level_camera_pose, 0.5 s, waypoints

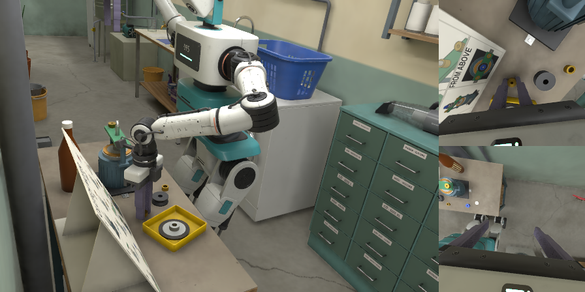R -390 227 1462, 0 100 0, -48 0 88, 128. L -149 649 873, 0 100 1, 35 -1 94, 23. Base. Camera 1432, 5 43 90, 99 -11 0
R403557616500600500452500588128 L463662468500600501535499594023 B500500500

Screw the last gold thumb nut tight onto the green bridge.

R403557615 L454623480500600500479500598000
